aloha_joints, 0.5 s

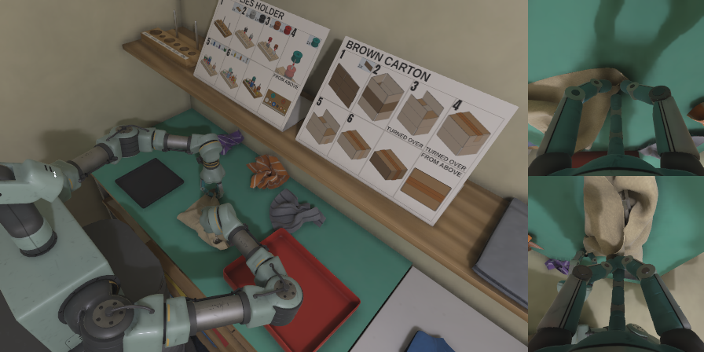R joints 77 33 -88 118 -129 62 103, 467 21 81, 21 60 -78, -86 49 14, 0, tips 0 -6 146, 8 -1 147, -3 7 147. L joints 79 25 -86 72 -127 100 41, 593 144 18, 0 -8 -100, 91 42 -3, 16, tips 0 16 146, 14 -8 147, -14 -8 147. Torso joints 294. Base. Camera 47 -579 1043, 53 46 -71, 70 -71 6
[1.387, 0.442, -1.502, 1.265, -2.215, 1.744, 0.711, 0.11, 0.000, 0.016, 0.146, 0.014, -0.008, 0.147, -0.014, -0.008, 0.147, 1.348, 0.584, -1.530, 2.058, -2.259, 1.081, 1.799, 0.00, 0.000, -0.006, 0.146, 0.008, -0.001, 0.147, -0.003, 0.007, 0.147, 0.294, 0.000, 0.000, 0.000]

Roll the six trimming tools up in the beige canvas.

[1.387, 0.442, -1.501, 1.265, -2.215, 1.745, 0.711, 0.00, 0.000, 0.007, 0.147, 0.006, -0.003, 0.147, -0.005, -0.003, 0.147, 1.348, 0.584, -1.530, 2.058, -2.259, 1.081, 1.799, 0.28, 0.000, 0.021, 0.127, -0.028, -0.016, 0.116, 0.027, -0.016, 0.117, 0.294, 0.000, 0.000, 0.000]
